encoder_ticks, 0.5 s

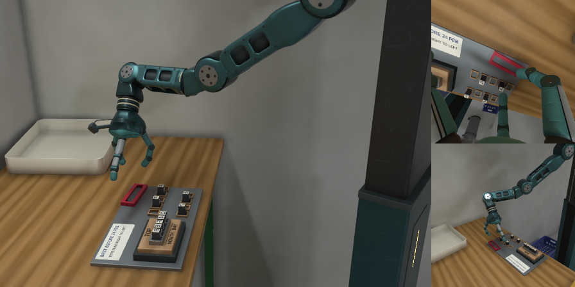R joints -5 46 41 39 -97 76, 581 114 124, 0 0 -100, 36 -93 0, 109, tips 0 -115 131, 31 18 153, -32 19 153. Torso joints 803. Base. Camera -364 1090 780, 51 -76 -41, -83 -56 -1
1988,2572,2510,2487,939,2912,109,0,-115,131,31,18,153,-32,19,153,803,0,0,2048

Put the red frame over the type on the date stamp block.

1988,2573,2507,2487,941,2910,109,0,-116,131,31,18,153,-32,19,153,750,0,0,2048
